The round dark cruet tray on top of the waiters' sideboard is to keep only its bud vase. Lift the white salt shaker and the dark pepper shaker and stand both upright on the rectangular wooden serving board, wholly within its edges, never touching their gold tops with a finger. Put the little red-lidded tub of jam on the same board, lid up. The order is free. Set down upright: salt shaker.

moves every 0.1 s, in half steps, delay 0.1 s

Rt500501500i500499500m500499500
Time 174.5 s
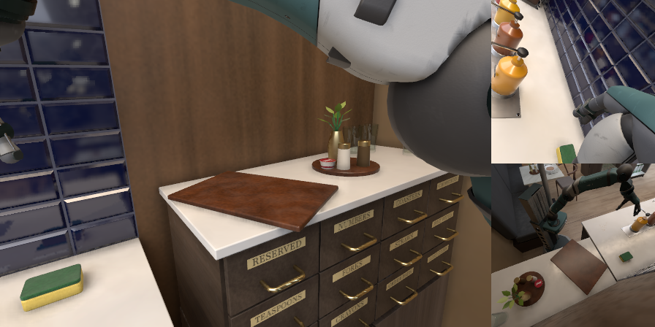C514 R432510311500600500403500525096t515488623i521606624m504606625e535503289

R510500507500502500500t500512501i500488501m500488500
R526502519498506501500t500511501i500487501
R551502534497514503500t500514501i500487501m500488500
R572504547495518504500t500511500i500490500m500488500
R585504556495522504500t500507500i500497500m500498500
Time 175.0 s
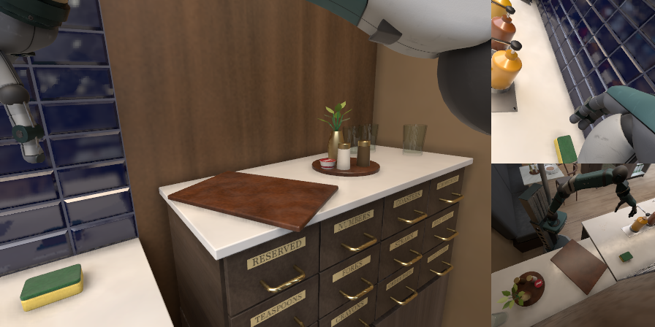C514 R441511317498600498406499533072t515503625i521590626m504592625e548495288

R590506563495526504500t501519500i500488500m500494500
R591506564494530505500t500506500i500497500m500498500
R593506565494530507500t501518498i500489499m500492499
R594506567494532507500t499493500i500503500m500498500
R595506569494532507500
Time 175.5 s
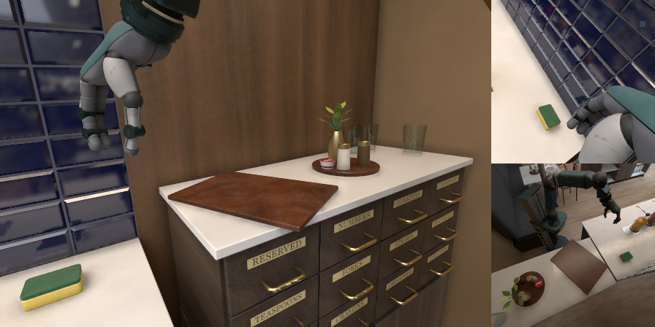C514 R464513333491599494418496557047t516519624i521579625m504584625e570488283

R595508569494534507500i500506500
R596508566494536507500t500495500
R594506567494536507500
R594506567495536509500
R591506566497536508500
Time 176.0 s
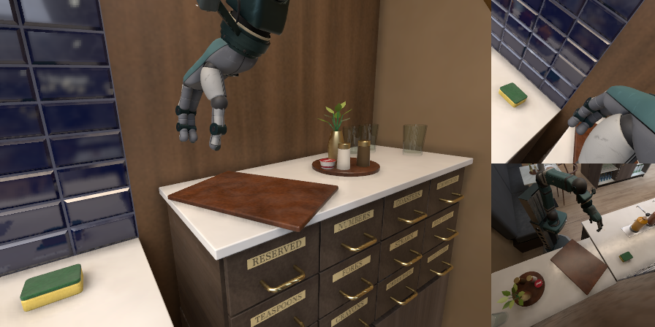C514 R488515349481598493441494580062t515508625i521585625m504585625e584486276

R592506564497536508500
R591506564497538508500
R590508563498538510500
R587508562498536510500
R589506561498536510500
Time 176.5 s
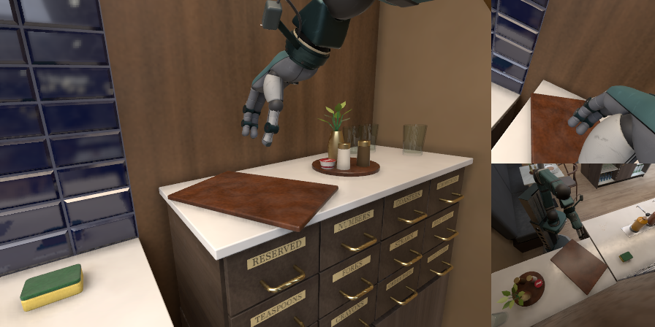C514 R509517364470595498471493595062t515508625i521585625m504585625e589487269

R589508561498538510500
R589506561499538512500
R589508561500536511500
R592508562500536511500
R592508562500536511500
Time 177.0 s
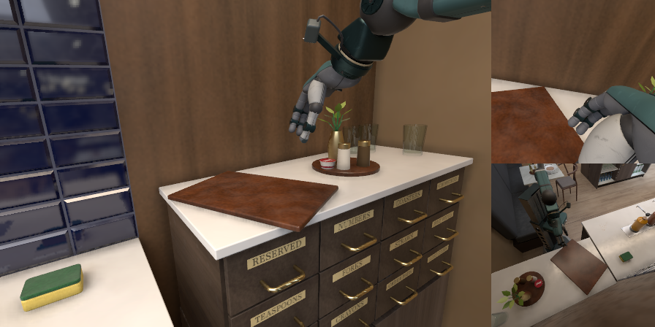C514 R530519379461592508504493600062t515508625i521585625m504585625e588487266

R594508563500536511500
R595510565500536511500
R598510566501536513500
R597510564503536512500
R597510564503534512500
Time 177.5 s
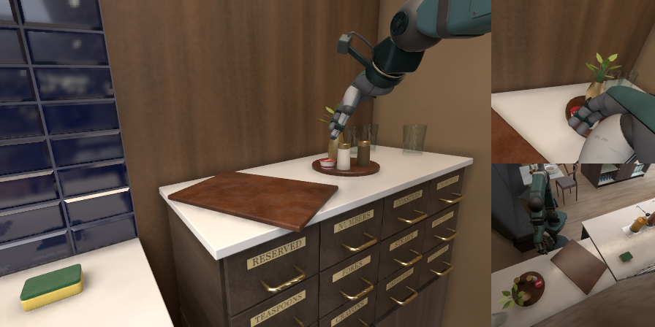C514 R553521395455587522537495593062t515508625i521585625m504585625e585487269

R598510566505534511500
R598512566504532509500
R598512566504530509500
R596512566504528509500
R594514567504526509500
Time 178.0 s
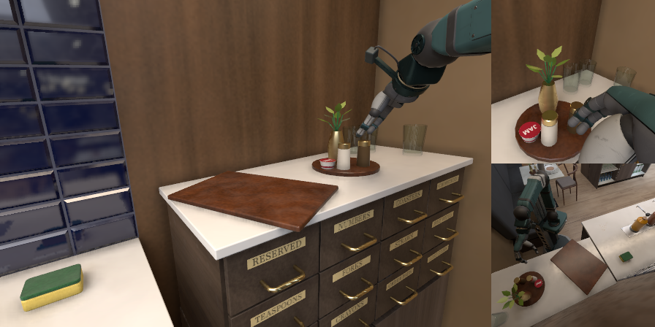C514 R577524412455581537561498579062t515508625i521585625m504585625e584487280

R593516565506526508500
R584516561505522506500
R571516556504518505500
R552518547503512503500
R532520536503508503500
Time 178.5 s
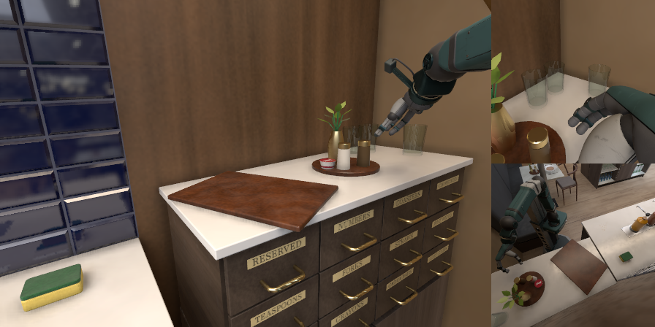C514 R595528428457577547574500567062t515508625i521585625m504585625e586488294

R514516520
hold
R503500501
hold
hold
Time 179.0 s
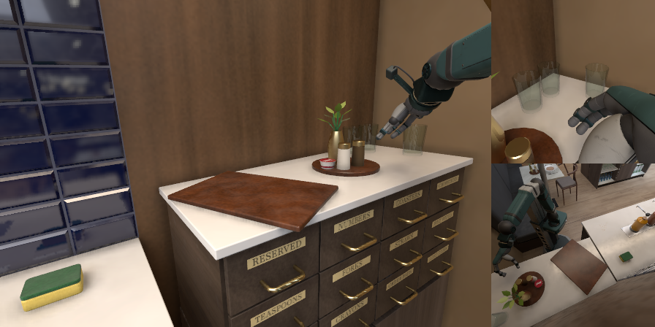C514 R597530430458577548575500566062t515508625i521585625m504585625e587489296

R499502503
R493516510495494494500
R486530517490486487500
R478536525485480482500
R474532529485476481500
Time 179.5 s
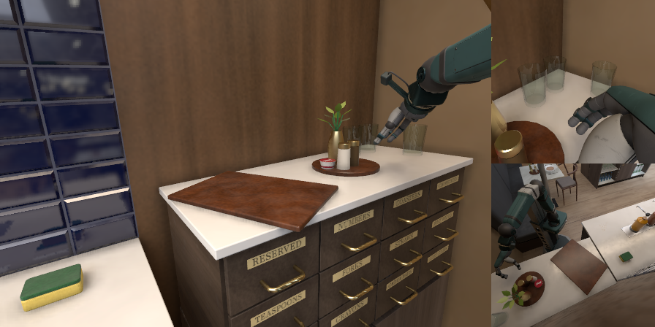C514 R595535433460583540569499573062t515508625i521585625m504585625e587490302

R473522532485476481500
R470514536485474481500
R466504535485474482500
R464502532487476486500
R471514524491482491500
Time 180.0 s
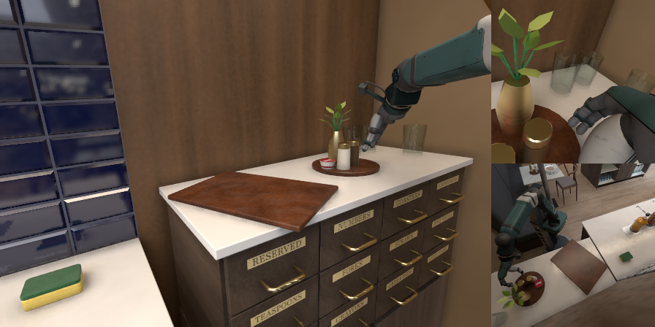C514 R587539441468593519550500586062t515508625i521585625m504585625e587496316

R478528514495488494500t500501500i500499500
R484530507t500506500i500496500m500498500
R489522505500498500500t500501500i500499500m500499500
R495512502t500507500i500495500m500497500
R498506501t500499500i500501500m500499500
